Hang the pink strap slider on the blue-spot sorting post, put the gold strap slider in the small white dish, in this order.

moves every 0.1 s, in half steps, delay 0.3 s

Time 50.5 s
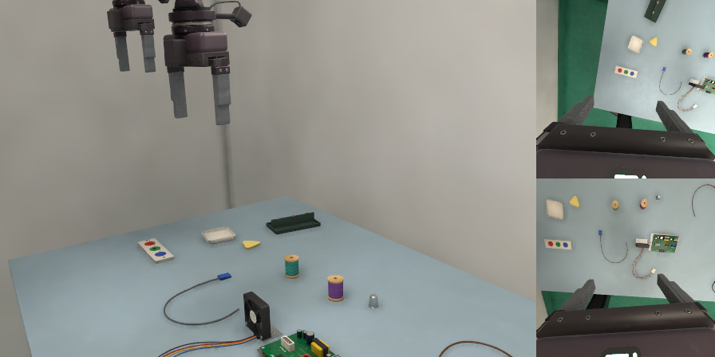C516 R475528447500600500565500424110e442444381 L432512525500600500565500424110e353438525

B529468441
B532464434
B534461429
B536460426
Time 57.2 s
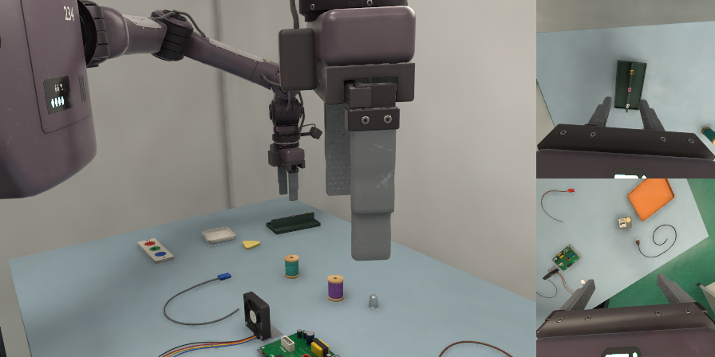C516 R516529330500600500501500400110e448444300 L510596557500600500539500408050e446494535

L506538494
L502522496
hold
hold
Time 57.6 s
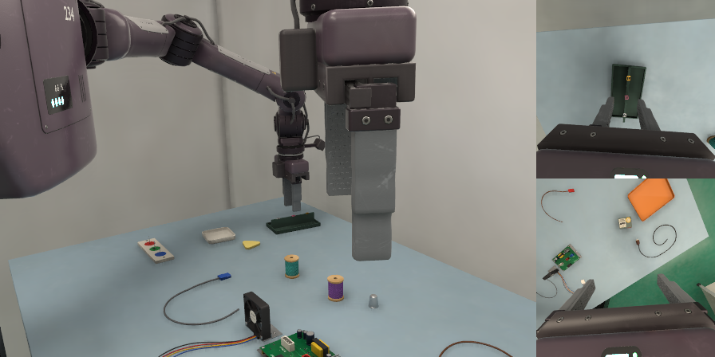C516 R516529330500600500501500400110e448444300 L513605556500600500538500408033e451497533

hold
hold
hold
L499504499
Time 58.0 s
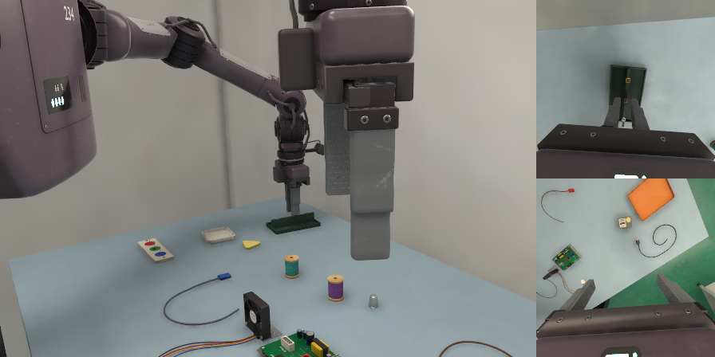C516 R516529330500600500501500400110e448444300 L513607556500600500538500408018e453498533

L499510499500498500500
L499512499500496500500
L499508499500496500500
L499502499
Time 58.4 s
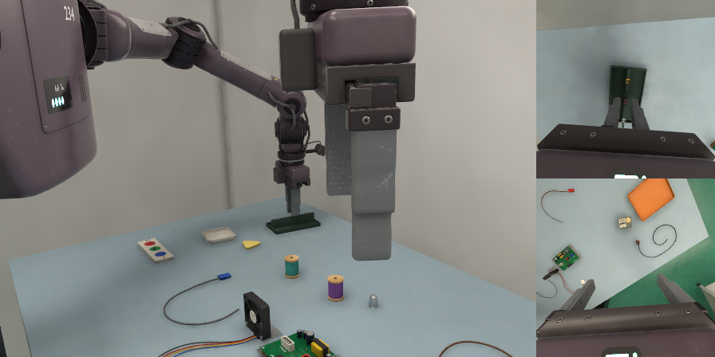C516 R516529330500600500501500400110e448444300 L513608556500600500539500408018e453499532

hold
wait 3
L496498498
hold
hold
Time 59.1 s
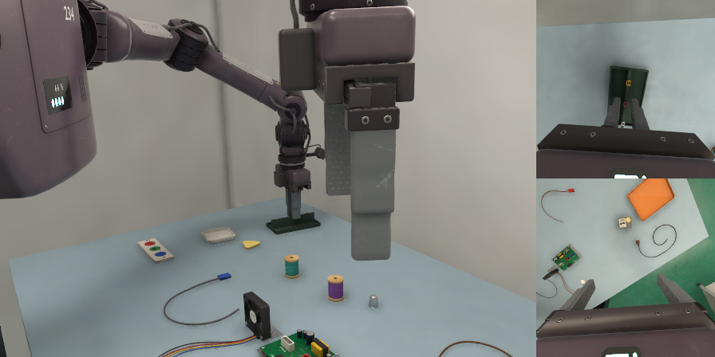C516 R516529330500600500501500400110e448444300 L513610556500600500541500409018e454500532

hold
L497496497501498499493
hold
L499496499500500500500
L499498499
L499498499500500500496
hold
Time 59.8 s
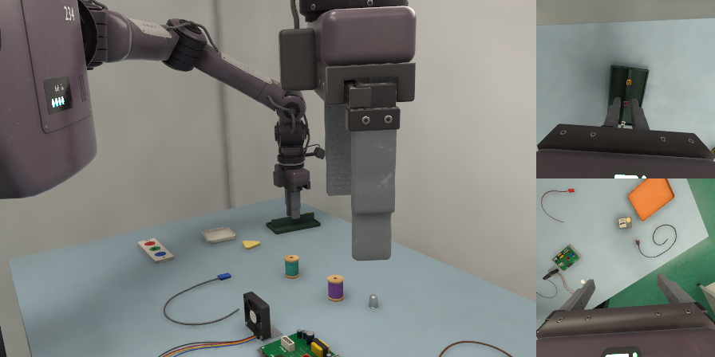C516 R516529330500600500501500400110e448444300 L513610556500600500541500409011e454499532

L497498497500500500497
hold
hold
hold
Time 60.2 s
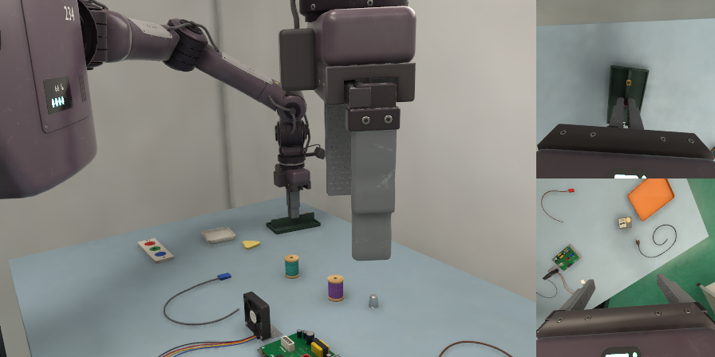C516 R516529330500600500501500400110e448444300 L513610556500600500541500409006e454500532

L499488499500500500504
L496478498
L483468491
L467462479
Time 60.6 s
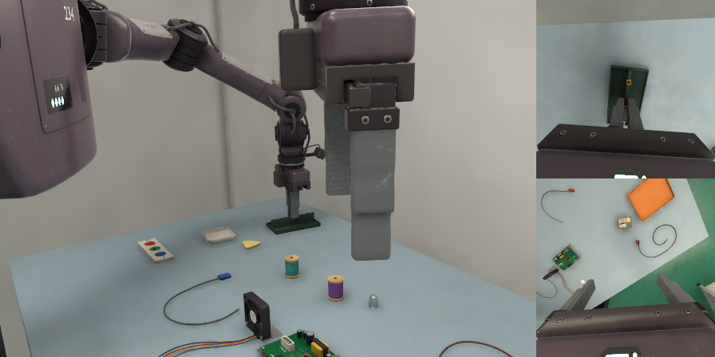C516 R516529330500600500501500400110e448444300 L513609556500600500541500409006e454499532

L439470467
L413482456
L405492450
L404498448
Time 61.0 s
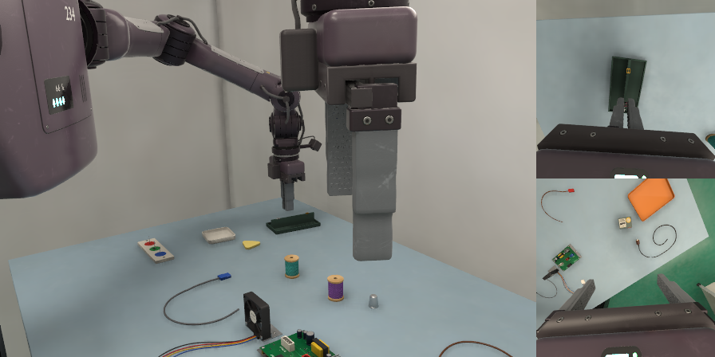C516 R516529330500600500501500400110e448444300 L506602552500600500541500409006e442496536

L405498447
L406498448e408504494
L404500448
L404500448
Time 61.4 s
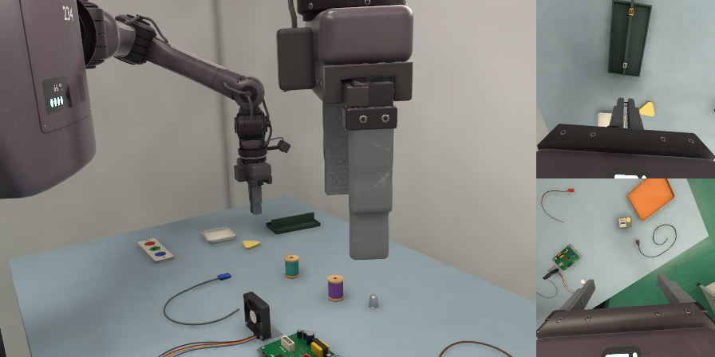C516 R516529330500600500501500400110e448444300 L485602541500600500541500409006e420495539

L402498450
L404498448e413496472
L404498448e415494465
L405500450e419484461
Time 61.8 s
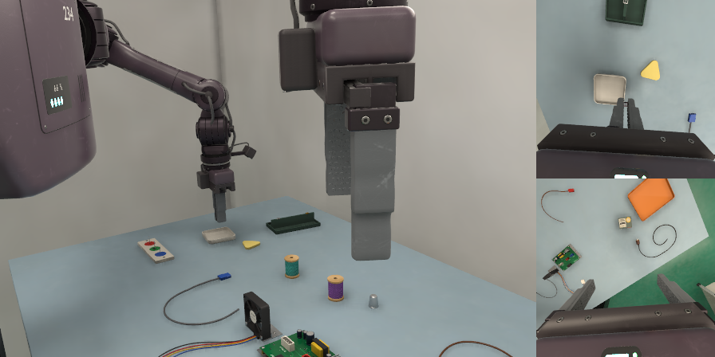C516 R516529330500600500501500400110e448444300 L463602530500600500541500409006e399495536

L408508453e427482459
L419516456e441484462
L444524470e465494478
L471528487
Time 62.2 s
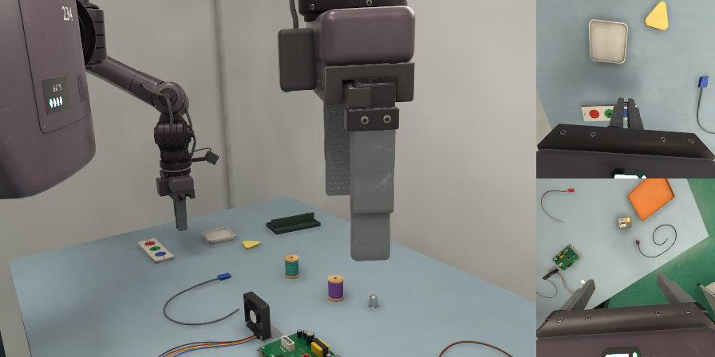C516 R516529330500600500501500400110e448444300 L443602519500600500541500409006e381493527

L490520496
L497508500
hold
hold
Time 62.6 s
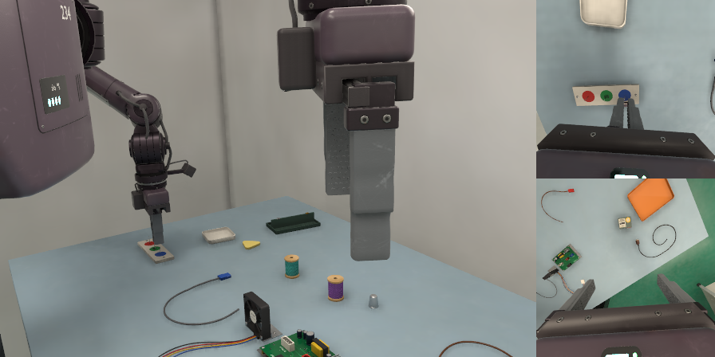C516 R516529330500600500501500400110e448444300 L435608515500600500541500409006e377492524

hold
L500500500
L503504500
L501508499
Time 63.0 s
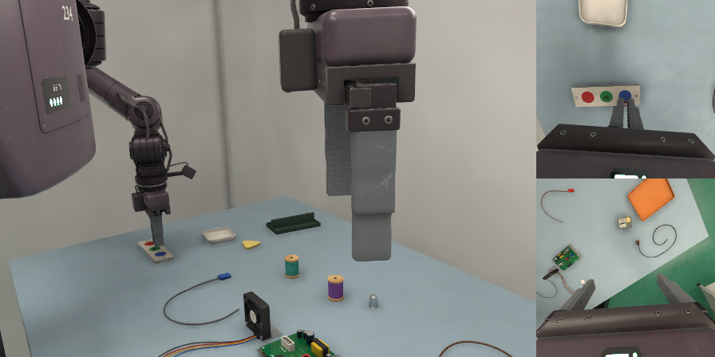C516 R516529330500600500501500400110e448444300 L435608515500600500541500409006e377492524

L499510499
L497510500
L497510500
L497510500
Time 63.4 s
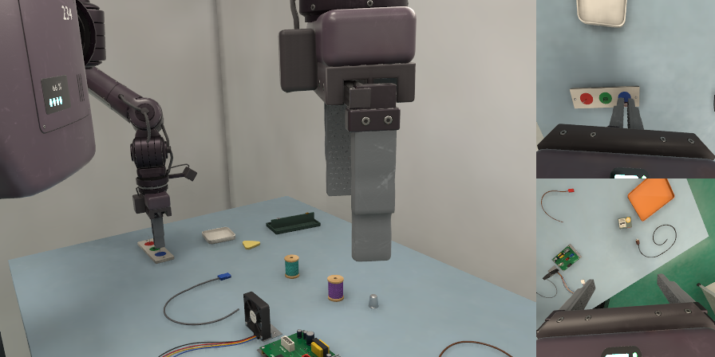C516 R516529330500600500501500400110e448444300 L435609515500600500541500409006e378493525

L500510500
L499510499
L499510499
L499506499
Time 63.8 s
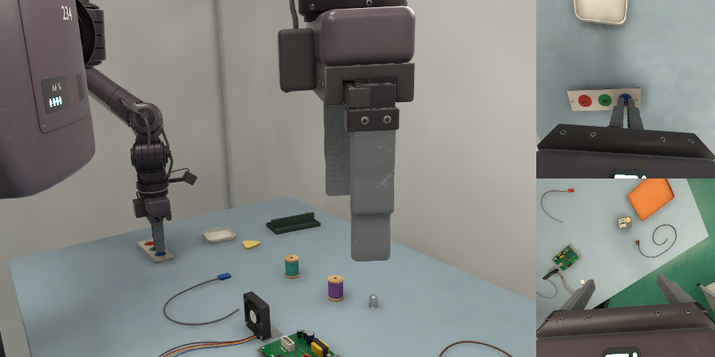C516 R516529330500600500501500400110e448444300 L435612515500600500541500409006e379493525

hold
hold
hold
hold
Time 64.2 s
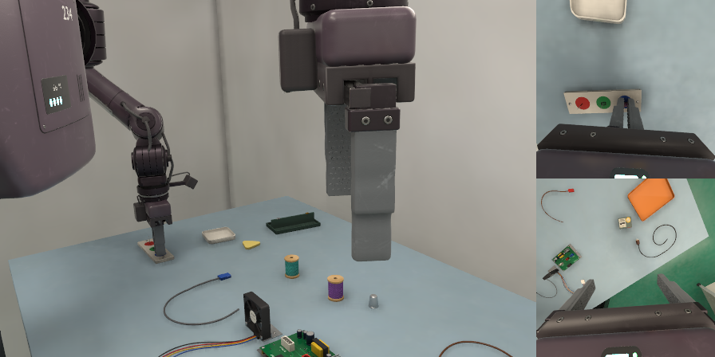C516 R516529330500600500501500400110e448444300 L435614515500600500541500409006e380494526

L500500500
hold
hold
L499500499500500500512
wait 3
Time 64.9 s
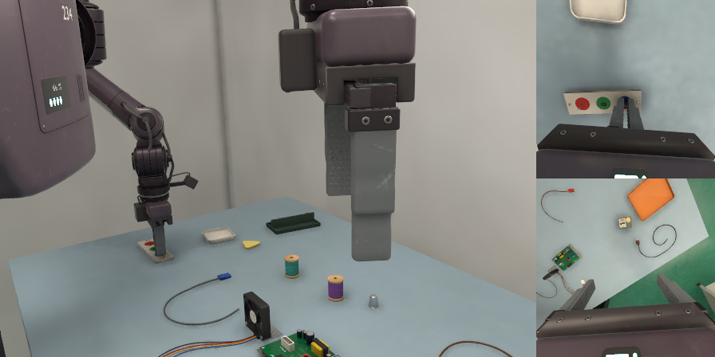C516 R516529330500600500501500400110e448444300 L435614515500600500541500409006e381494527

hold
hold
hold
hold
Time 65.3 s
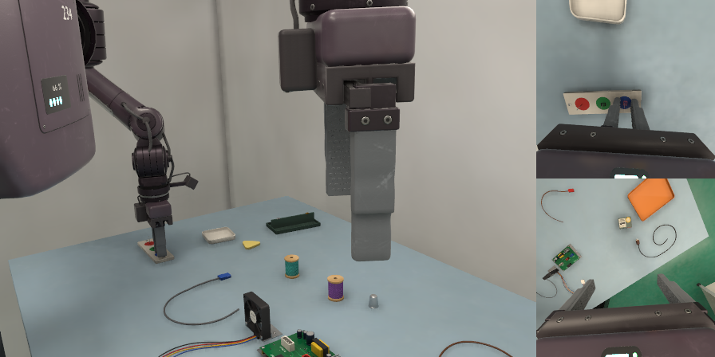C516 R516529330500600500501500400110e448444300 L436614515500600500541500409018e381494527

L499466501
L506438503e474484481
Re501500501 L536442518e501498501
L570462536e546512534
L588482546500502500500e570520544
L599492552e589516545
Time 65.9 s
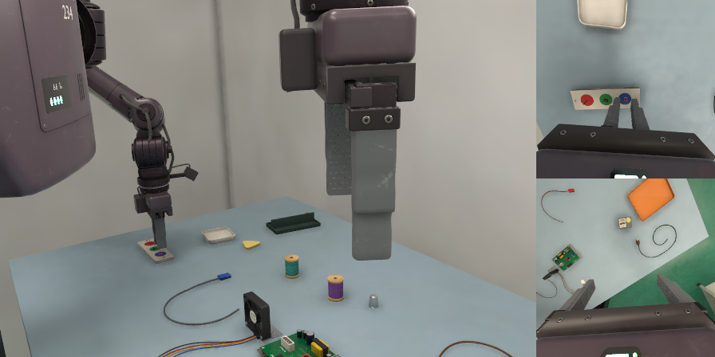C516 R516529330500600500501500400110e448444300 L437605516500600500541500409018e378492525

L598498550e592512542
L594498549e597510532
L592498547500502500500e594506526
L592498547
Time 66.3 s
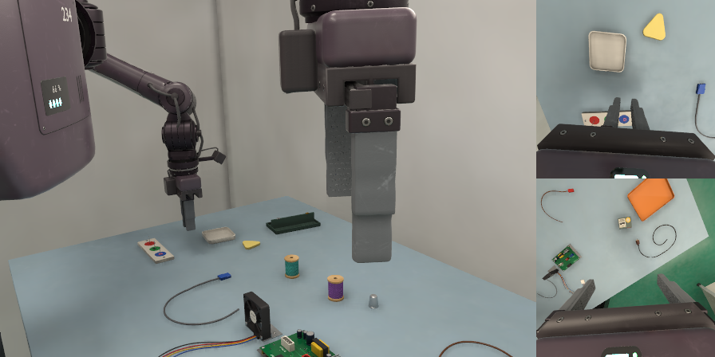C516 R516529330500600500501500400110e448444300 L457602526500600500540500408018e396496534

L595498547
L595498547
L595498547501502499500
L594498549
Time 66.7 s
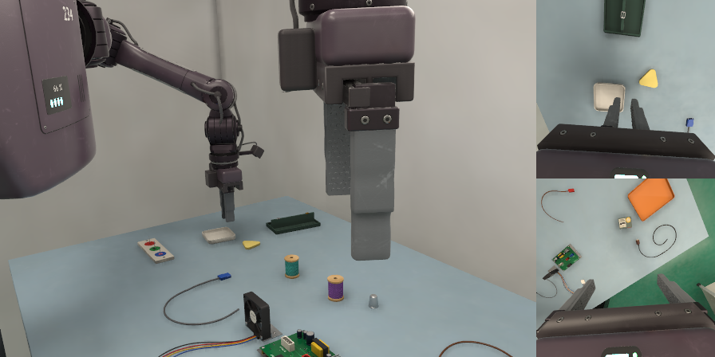C516 R516529330500600500501500400110e448444300 L479602537500600499540499408018e417496539

L594496549
L594498546e611500471
L589502545
L582506543503502500500
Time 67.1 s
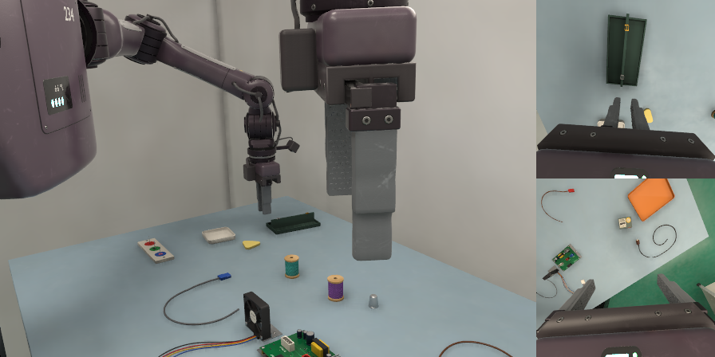C516 R516529330500600500501500400110e448444300 L500602549500600499539499408018e439496537

L556518530
L531522515
L507514507
hold
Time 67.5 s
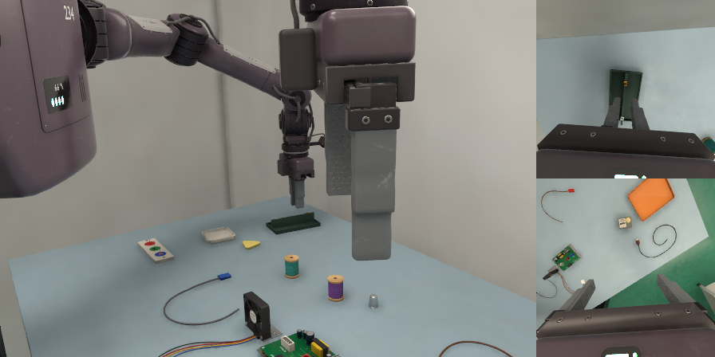C516 R516529330500600500501500400110e448444300 L520604558499600499538500407018e462499528

L496498498
hold
L499500499
L499504499
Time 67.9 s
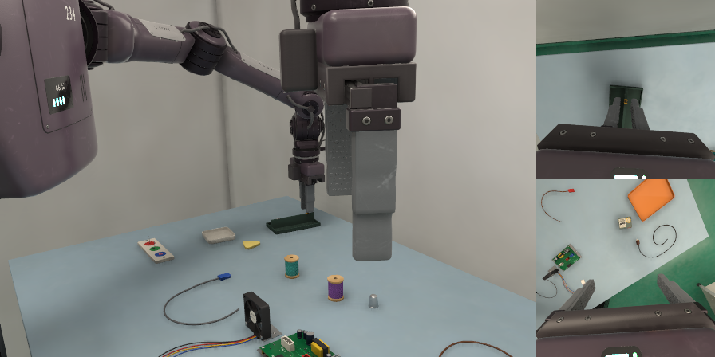C516 R516529330500600500501500400110e447444300 L522607560499600500538500407018e464501526

L497510497500498500500
L496510498500496500500
L496508498501496499500
hold
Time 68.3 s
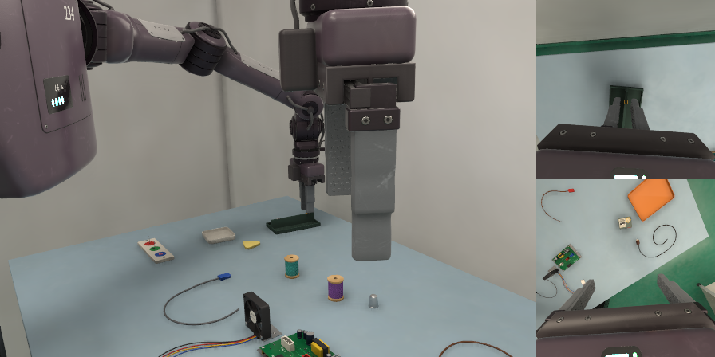C516 R516529330500600500501500400110e448444300 L522608560499600500538500408018e465503525

L496500498
hold
hold
hold
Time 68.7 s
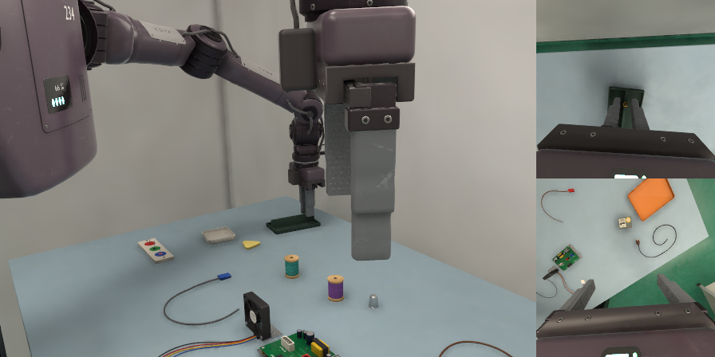C516 R516529330500600500501500400110e447444300 L522610560500600500540500408018e465503525

hold
L497496497
hold
hold
L496496498
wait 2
L499498496500500500493
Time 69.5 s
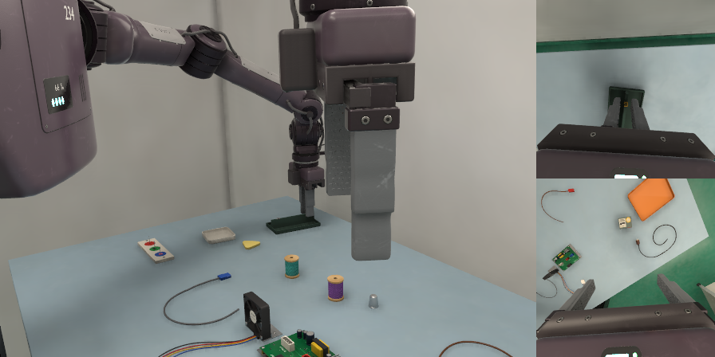C516 R516529330500600500501500400110e448444300 L522610560500600500540500408018e464503525

hold
hold
hold
L496496498500500500496
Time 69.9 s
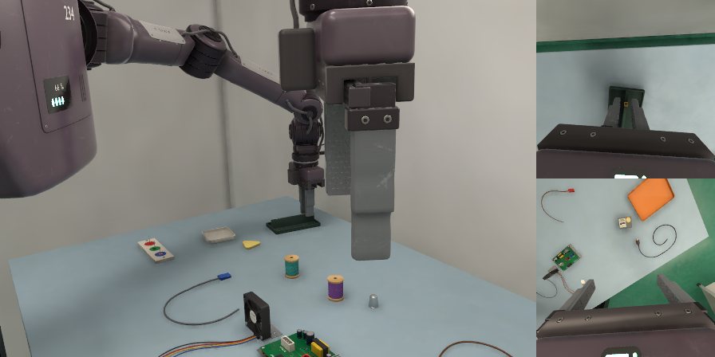C516 R516529330500600500501500400110e448444300 L522610559500600500540500408018e465503525

hold
L499496499500500500497
L499498499
hold
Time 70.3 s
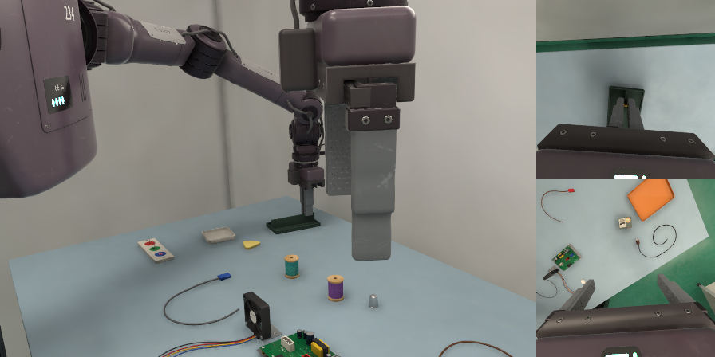C516 R516529330500600500501500400110e448444300 L522610560500600500540500408006e465503525

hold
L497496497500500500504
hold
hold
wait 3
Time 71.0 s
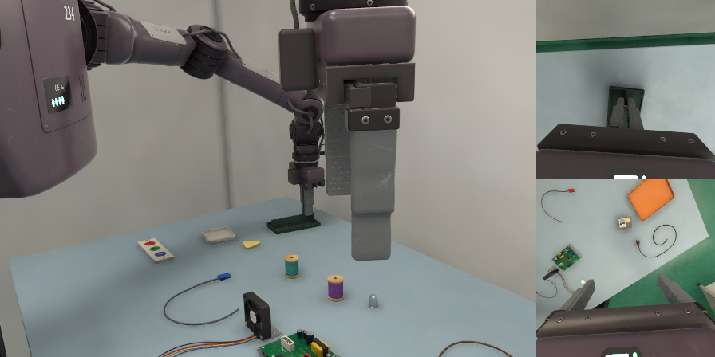C516 R516529330500600500501500400110e448444300 L522609560499600500540500408006e465503525

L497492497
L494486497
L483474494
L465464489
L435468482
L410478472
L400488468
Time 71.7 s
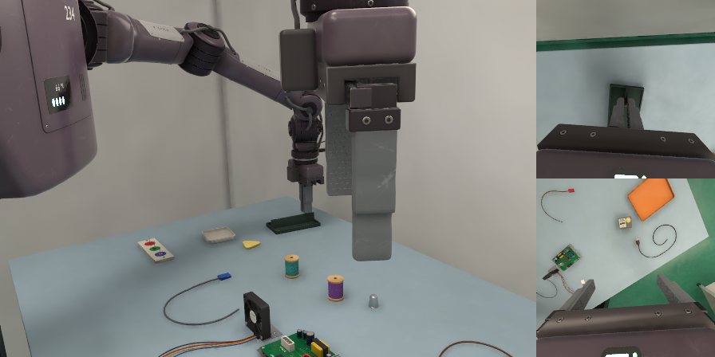C516 R516529330500600500501500400110e448444300 L520606559499600500540500408006e459499530

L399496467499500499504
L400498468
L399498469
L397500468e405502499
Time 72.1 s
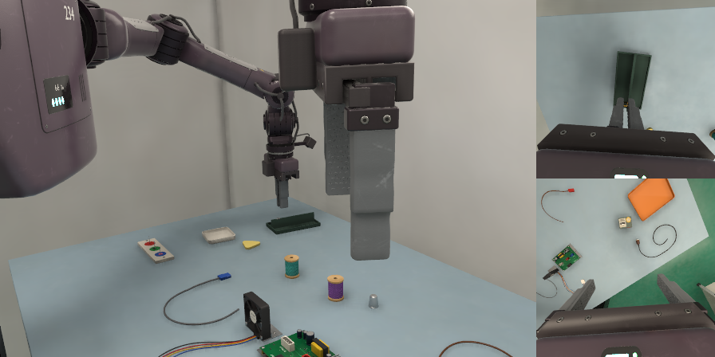C516 R516529330500600500501500400110e448444300 L501602553500600500540500408006e434496538

L400502468e407506492
L406512471e420510488
L417524474
L445532483
